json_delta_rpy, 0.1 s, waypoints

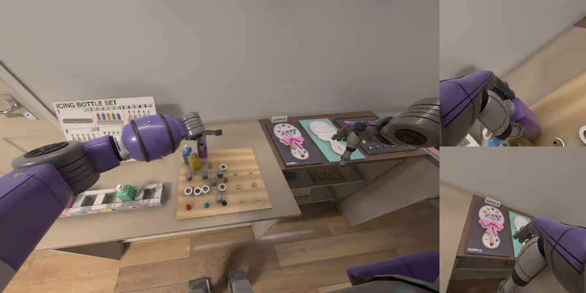R 332 -450 1062, 0 0 -100, 88 -48 0, 96, tips 15 -12 123, 21 106 124, 4 106 125, -13 107 122. L 532 -1 947, 0 0 -100, -100 4 0, 36, tips 15 -20 124, 23 -71 125, 7 -71 125, -10 -40 60. Base. Camera 85 -12 1429, 65 -10 -75, -15 -99 0

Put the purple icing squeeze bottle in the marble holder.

{"right": {"position": {"x": -0.1, "y": -0.1, "z": 0.5}, "rotation": {"roll": 0.0, "pitch": -0.2, "yaw": 0.0}, "thumb": {"thumb_x": 0.0, "thumb_y": 0.1, "thumb_z": 0.0}}, "left": {"position": {"x": 0.4, "y": 1.3, "z": 37.9}, "rotation": {"roll": -0.1, "pitch": 0.0, "yaw": 0.3}, "grip": 0.23, "thumb": {"thumb_x": 2.0, "thumb_y": -29.2, "thumb_z": -8.1}, "index": {"index_x": -1.4, "index_y": 14.7, "index_z": -3.9}, "middle": {"middle_x": -0.7, "middle_y": 14.9, "middle_z": -5.1}, "ring": {"ring_x": 0.0, "ring_y": 0.0, "ring_z": -1.4}}, "base": {"forward": 0.0, "left": -0.6, "turn_left": 0.0}}
